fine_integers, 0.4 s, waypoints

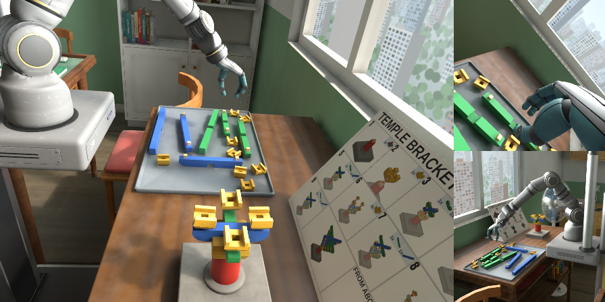R 507 239 148, 0 -1 -100, 100 1 0, 27, tips 13 20 104, 20 59 105, 5 59 105. Base. Camera 398 -684 493, 11 85 -51, 99 -7 10
50709,23927,14826,22081,22308,-124,2685,1291,1966,10415,1995,5931,10505,516,5890,10499,0,0,0

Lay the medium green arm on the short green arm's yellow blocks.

50890,26909,6866,22055,22332,-31,2685,1300,2014,10431,1992,5964,10504,515,5995,10527,-4,-1,2
